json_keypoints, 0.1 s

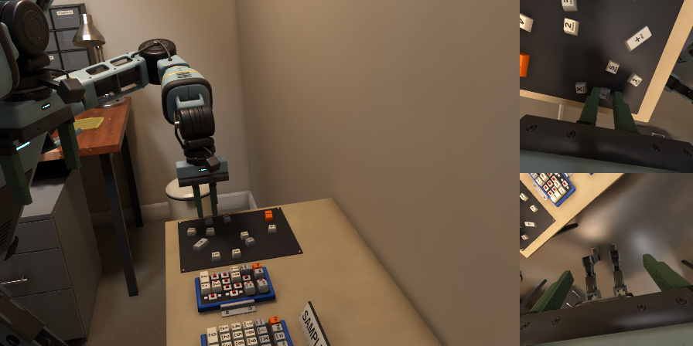R 351 -101 282, 0 0 -100, 0 -100 0, 110. L 446 264 35, 4 -10 -99, -91 -41 0, 22. Base. Camera 802 -652 546, -22 89 -40, 98 21 -6
{"right": {"points": [351.3, -101.2, 402.2, 351.4, -36.2, 282.2, 351.3, -166.2, 282.2]}, "left": {"points": [441.2, 275.1, 154.5, 427.3, 254.9, 35.2, 465.3, 272.1, 35.2]}, "base": [0.0, 0.0, 0.000]}

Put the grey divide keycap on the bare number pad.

{"right": {"points": [351.2, -101.0, 402.2, 351.3, -36.1, 282.1, 351.3, -166.1, 282.2]}, "left": {"points": [442.2, 275.3, 138.5, 428.2, 255.2, 19.2, 466.4, 272.1, 19.2]}, "base": [-0.1, 0.1, 0.000]}
